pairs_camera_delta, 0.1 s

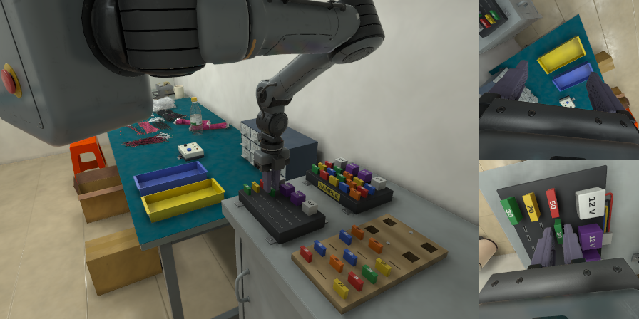R 96 83 924, 3 90 44, 90 -22 39, 18. L -248 -266 874, 3 90 44, -97 -7 23, 94. Base. Camera 550, -3 -90 -44

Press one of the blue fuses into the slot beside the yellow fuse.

R: position x=+10 y=-15 z=-20 rotation rx=+0.0 ry=+0.1 rz=+0.0 | L: position x=+0 y=+0 z=+0 rotation rx=+0.0 ry=+0.0 rz=-0.1 | base forward=+0 left=+0 turn_left=+0.0
